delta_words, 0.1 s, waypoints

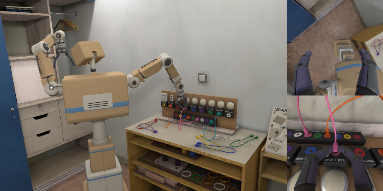R 329 582 1895, 24 93 28, -78 1 63, 7, tips 0 -11 145, 0 12 146. L -645 153 1808, -4 99 15, 95 -1 30, 126, tips 0 75 146, 0 -74 147. Base. Camera 741, -1 23 97, 100 5 0

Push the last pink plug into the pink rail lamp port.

R right 5 up 1 away 6 tipaway 0 close 7t500525486i500464477 L right 0 tipaway 0 B499499500
